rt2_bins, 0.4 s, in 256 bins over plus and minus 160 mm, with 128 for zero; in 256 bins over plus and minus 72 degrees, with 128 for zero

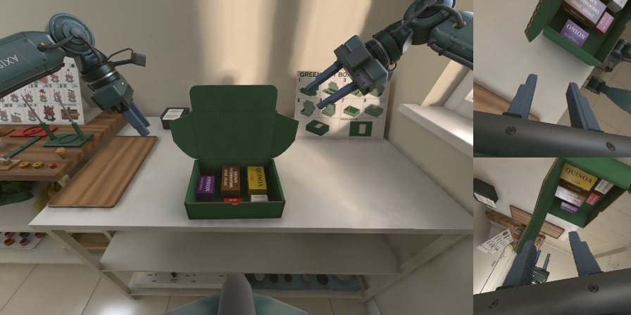R 551 -194 318, 12 70 -70, -80 -35 -49, 44. L 533 240 242, 7 -33 -94, -94 -34 5, 40. Base. Head 0 39. Camera 115 0 479, 78 0 -63, 0 -100 0

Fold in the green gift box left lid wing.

0 160 162 140 141 174 105 153 173 112 134 123 120 98 162 128 128 128 128 128
